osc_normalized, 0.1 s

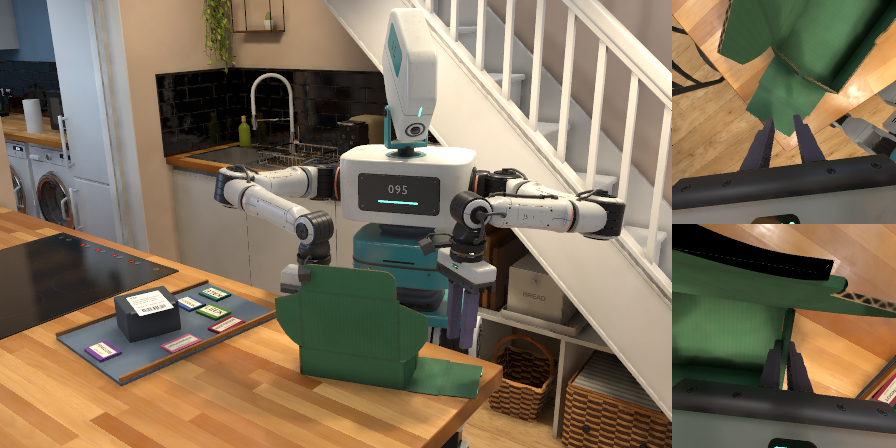R 492 -93 965, 1 -4 -100, 2 -100 5, 9. L 469 208 1017, 2 -4 -100, -73 -69 1, 33. Base. Camera 1602 373 1608, -90 -33 -30, -34 94 -2

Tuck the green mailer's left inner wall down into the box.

[0.000, 0.000, 0.000, 0.000, 0.000, 0.000, 1.00, 0.008, 0.055, -0.030, 0.006, 0.010, 0.181, 0.65, 0.000, 0.000, 0.000]
